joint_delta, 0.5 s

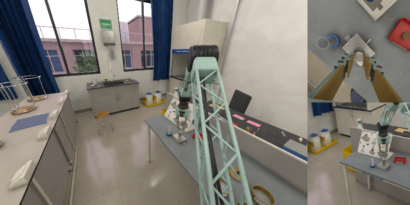R joints 36 48 91 -1 42 -164, 722 -498 133, -1 0 -100, -78 -63 1, 30. Torso joints 165. Camera 61 166 829, 80 -44 -41, -48 -88 0

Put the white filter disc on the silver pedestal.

R501504503502489497487
